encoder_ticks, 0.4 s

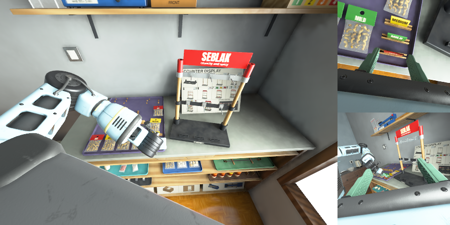R joints -4 46 29 109 146 -69 106, 362 -366 293, 40 90 18, 91 -40 -1, 101. L joints 103 38 -127 125 39 -78 -52, 414 219 49, 50 22 -84, 41 -91 0, 62. Torso joints 503. Base. Head 21 42. Camera 111 30 585, 69 26 -67, 35 -94 0
1999,2576,2377,3284,3708,1263,3252,101,3216,2477,604,3470,2489,1158,1453,62,503,0,0,2048,2284,2526

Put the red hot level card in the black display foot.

1999,2576,2376,3283,3707,1263,3251,101,3170,2490,632,3439,2464,1163,1425,62,503,0,0,2048,2284,2526
